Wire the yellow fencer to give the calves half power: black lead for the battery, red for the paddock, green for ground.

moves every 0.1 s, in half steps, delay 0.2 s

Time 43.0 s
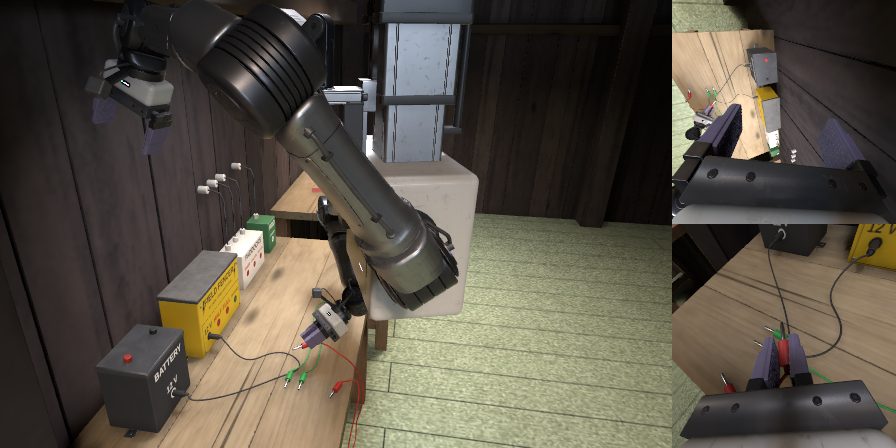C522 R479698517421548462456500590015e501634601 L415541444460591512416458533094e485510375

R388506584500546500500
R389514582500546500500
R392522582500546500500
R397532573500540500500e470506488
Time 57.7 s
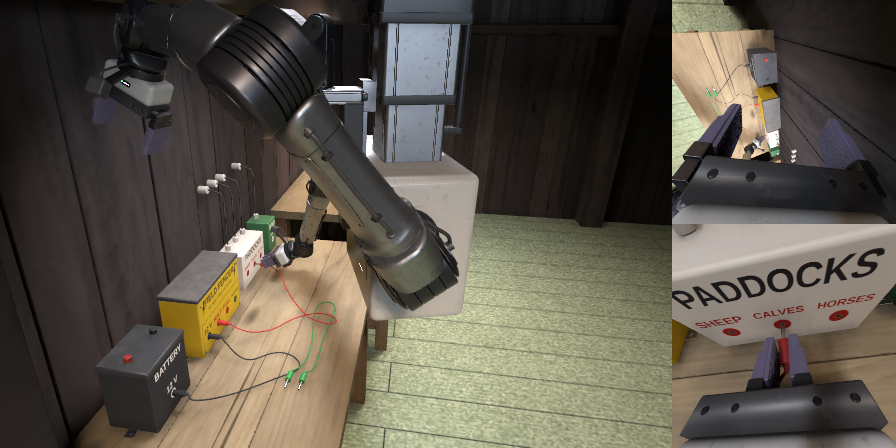C522 R431707649413548514516499599015e494614610 L415541444460591512416458533094e485510375

R493500501
R483498502
R474496501499502502500
R466494504
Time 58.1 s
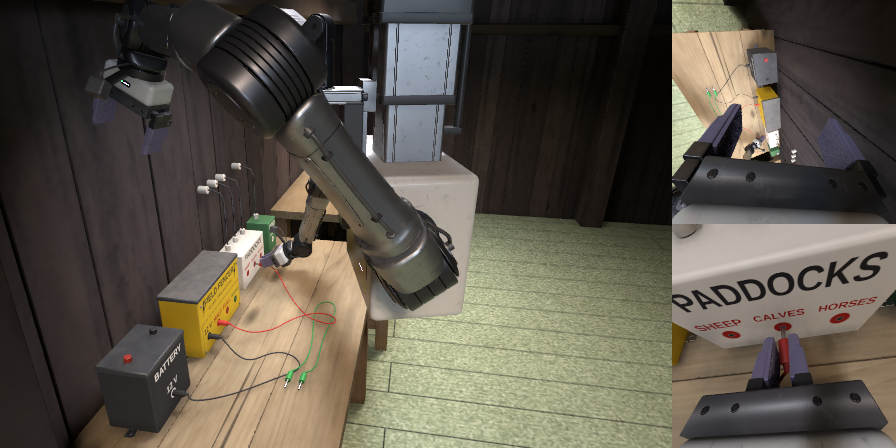C522 R430707650413548514516499599015e493614609 L415541444460591512416458533094e485510375

R464492503500500504500
R457492503501500507500
R451490505
R457490503
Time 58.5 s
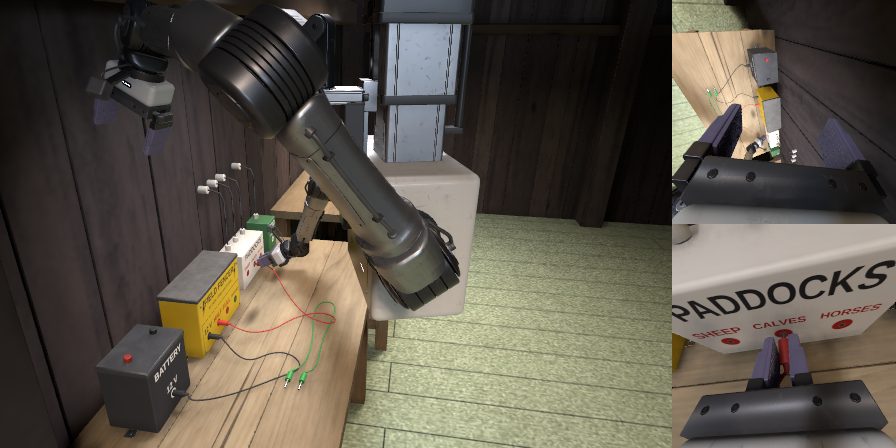C522 R428707650414549514516500599015e492614609 L416541444460591512416458533094e485510375

R464490503
R469490503
R485494503500500504500
R500498500501500503500
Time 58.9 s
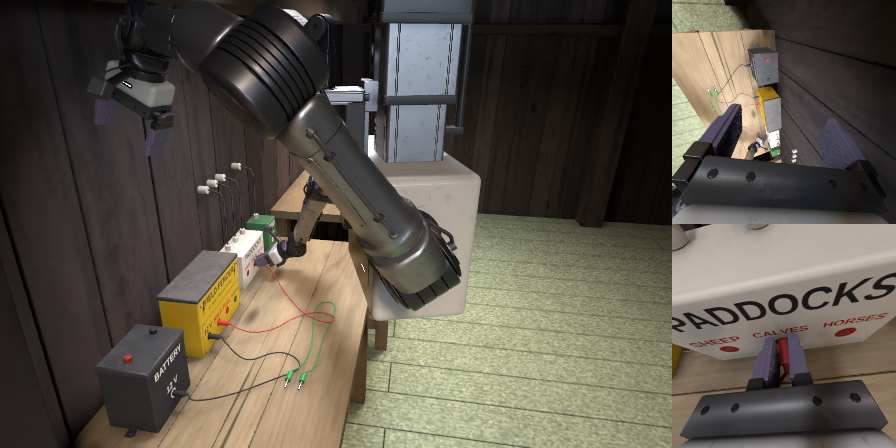C522 R425707650414549514516500599014e491616608 L416541444460591512415458533094e485510375

R503500499
hold
R498500499500500500500
hold
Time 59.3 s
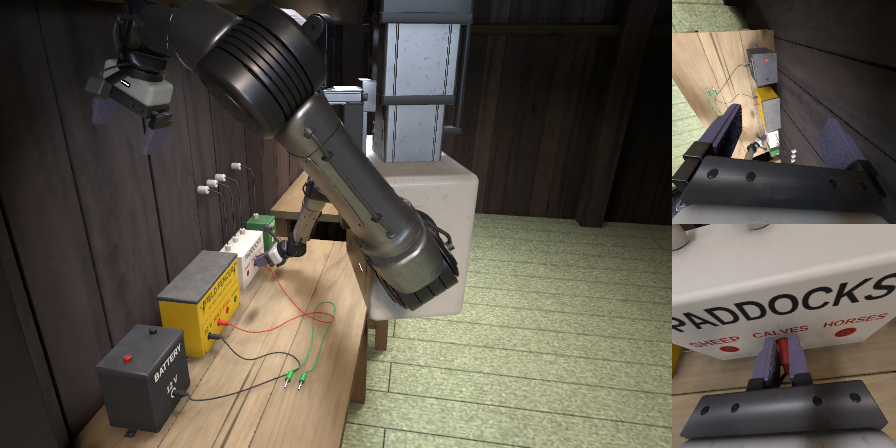C522 R425707650414549514516499599014e491616608 L415541444460591512416458533094e485510375

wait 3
R503500499
hold
R504500500
hold
hold
R504500500500500500514
hold
hold
